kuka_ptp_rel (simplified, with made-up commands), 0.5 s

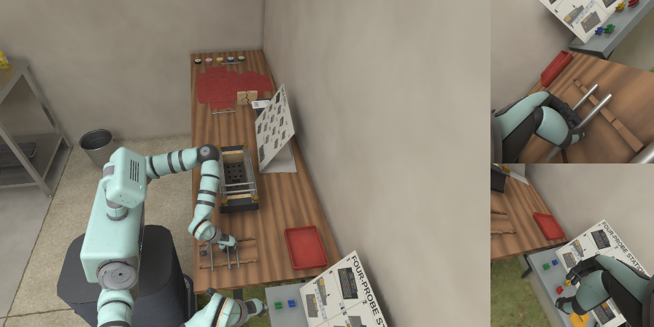R joints 90 108 -62 115 121 -71 37, 489 -354 1050, 0 0 -100, 96 28 0, 33, tips 13 17 105, 20 62 105, 5 62 106. L joints 116 29 -96 116 89 -96 148, 442 -43 877, 0 0 -100, -100 -2 0, 6, tips 13 -26 104, 18 -44 105, 4 -45 105. Torso joints 174. Base. Camera 430 -666 2026, 9 69 -72, 99 -13 0

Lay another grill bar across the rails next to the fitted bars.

R: PTP_REL {A1 0.02, A2 0.03, A3 0.02, A4 0.08, A5 -0.01, A6 -0.02, A7 0.07}
R: GRIP(32.2)
L: PTP_REL {A1 2.18, A2 3.87, A3 3.23, A4 1.94, A5 2.09, A6 1.39, A7 -7.81}
L: GRIP(0.0)
